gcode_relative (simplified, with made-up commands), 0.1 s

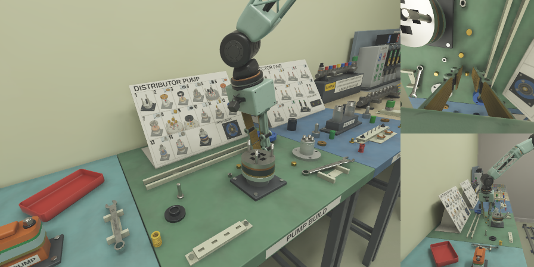R 604 -562 28, -20 -16 -97, 62 -78 0, 33. Base. Camera 695 54 344, 17 -91 -37, -99 -15 -9

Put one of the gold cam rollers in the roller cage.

G91 G1 X-0.6 Y-1.0 Z0.7 A1.2 B-1.6 C-0.2 S32.9
